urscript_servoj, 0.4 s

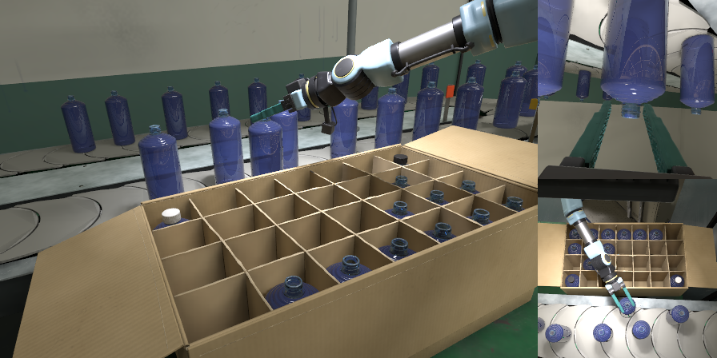R joints 81 74 63 78 -27 1 -39, 801 -656 208, 91 -17 -39, 19 98 1, 46. Torso joints 768. Camera 471 110 390, 36 -85 -39, -93 -37 -5
servoj([1.4117, 1.2920, 1.0950, 1.3586, -0.4789, 0.0179, -0.6862])
rq_move(109)
set_torso([0.768])

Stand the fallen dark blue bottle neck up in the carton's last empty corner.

servoj([1.1928, 1.0363, 0.7180, 1.3186, -0.2603, 0.1157, -0.4222])
